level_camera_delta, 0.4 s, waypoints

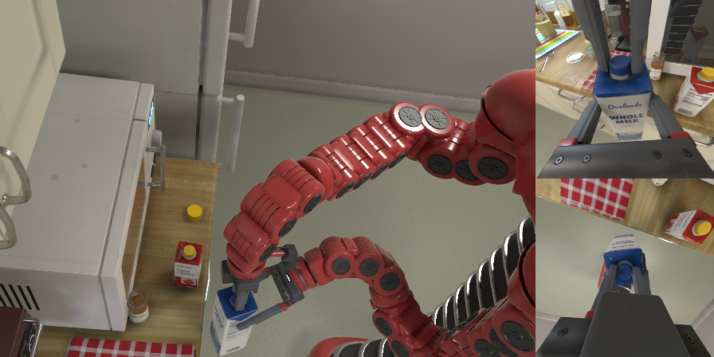R 88 1071 475, 0 100 -1, -18 1 98, 26. L 90 1134 476, -83 44 -35, -38 0 92, 63. Camera 1280, 11 81 58, 99 -14 0

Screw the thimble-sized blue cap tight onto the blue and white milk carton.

R500501500502613500474 L501498499498500500494
